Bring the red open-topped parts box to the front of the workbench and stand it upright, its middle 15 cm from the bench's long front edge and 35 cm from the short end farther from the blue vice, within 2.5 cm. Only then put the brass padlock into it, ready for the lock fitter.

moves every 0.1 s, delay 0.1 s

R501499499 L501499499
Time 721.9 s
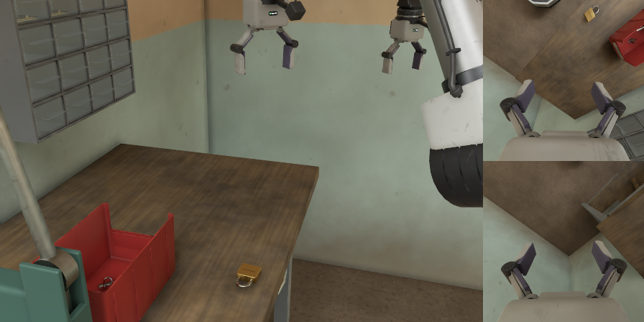C523 R611565562500600500412500452096e647490495 L515546477500600500412500452096e551466411

L496504492500502500500
L488511483499505500500
L479518472498509500500
L472523464497511500500
L469526460496512501500
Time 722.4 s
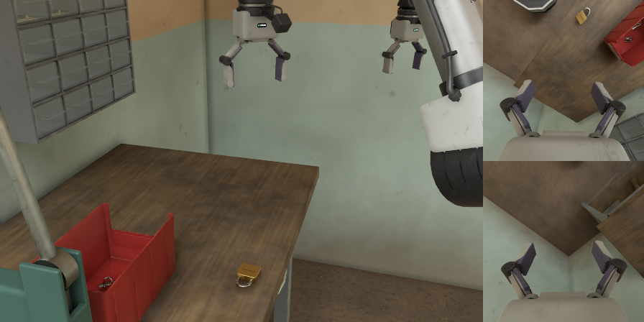C523 R611565562500600500412500452096e647490495 L507554467500600497407499463096e542466405

L469526460496513501500
R501500498 L469527460496513501500
L470526460496513501500
L470527459496513502500
L469527459495513502500
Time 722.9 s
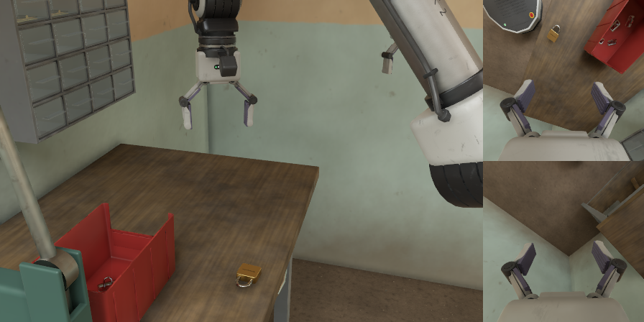C523 R611566562500600500412500452096e647490495 L492567448499600492401498483096e525470393

L469526460495513502500
R501499499 L469526460496513501500
L469527460496513501500
L470527460495512502500
L472529462495512502500
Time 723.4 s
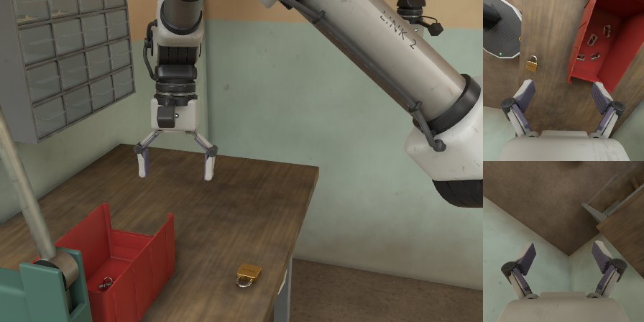C523 R610565562500600500412500452096e647490495 L474583425496599486401497510096e501488370

L475534465495513502500
L481535472496512502500
L489530482497509501500
L495519490497505501500
L499507496
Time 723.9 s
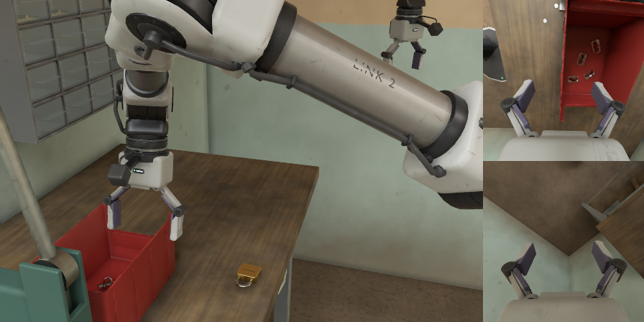C523 R610565562501600500412500452096e647491495 L465600413492598481404498527096e492503361

hold
L502499499
hold
hold
hold
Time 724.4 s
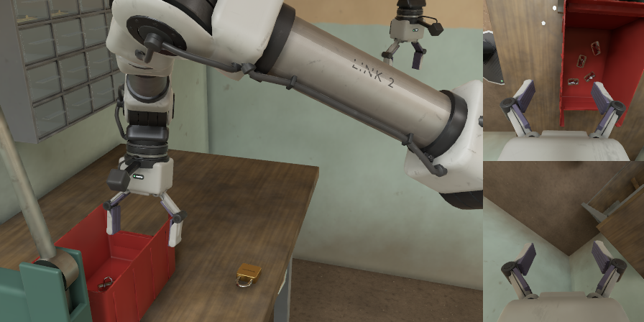C523 R610565562500600500412500452096e647490495 L465600413491598481404497528096e491503361

L502497498
L503497498
hold
hold
hold
L502510497
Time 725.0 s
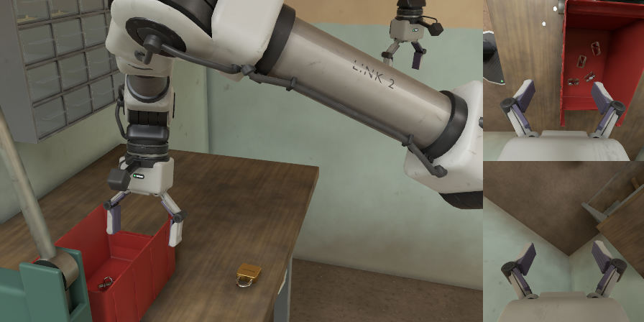C523 R610565562500600500412500452096e647491495 L465600413491598481404497528096e491503360

L502521495
L502523494
L502517495
L502509497501501501500
hold
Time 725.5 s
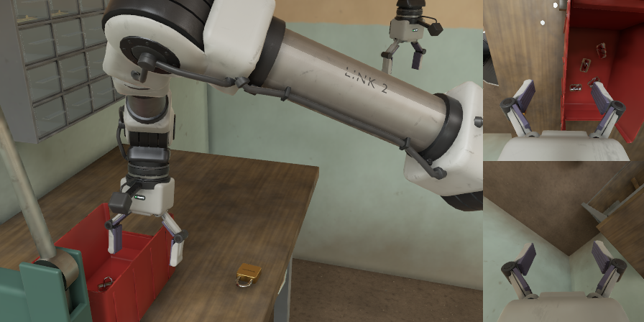C523 R610565562501600500412500452096e647490495 L465609411491598481404497528096e489508361

hold
L502498499500500500460
L502499499500500500460
L501499499500500500460
L501499499500500500460
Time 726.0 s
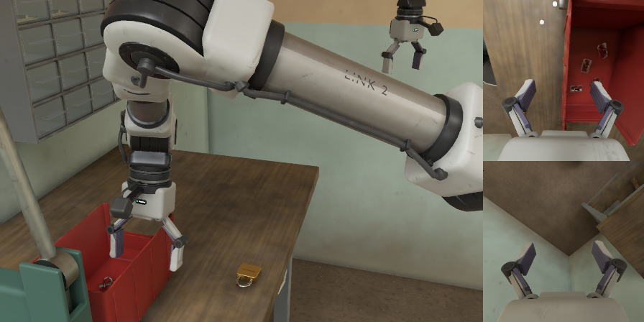C523 R610565562500600500412500452096e647491495 L465610411491598481404496528075e489508361

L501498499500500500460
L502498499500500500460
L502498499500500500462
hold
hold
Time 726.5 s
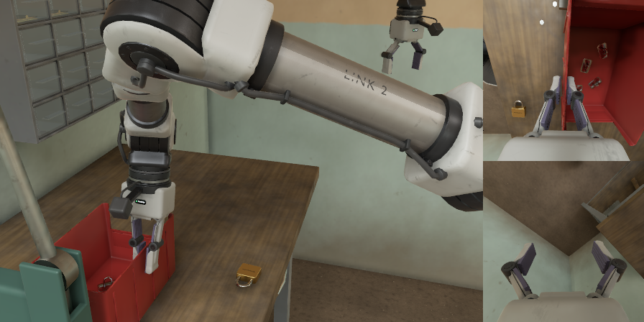C523 R610565562501600500412500452096e647491495 L465610411491598481404497528002e489508361

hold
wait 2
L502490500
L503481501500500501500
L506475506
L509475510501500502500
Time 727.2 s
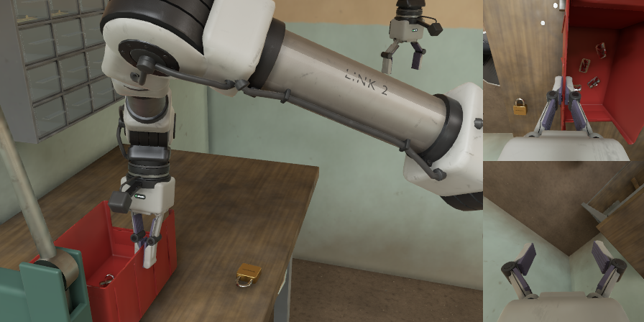C523 R610565562501600500412500452096e647491495 L466605411491598481404497528002e491505360

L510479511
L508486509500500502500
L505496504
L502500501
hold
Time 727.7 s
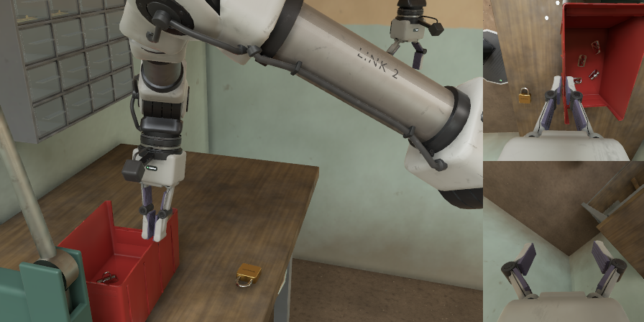C523 R611566562500600500412500452096e647491495 L469598416489598481404495528007e493499364

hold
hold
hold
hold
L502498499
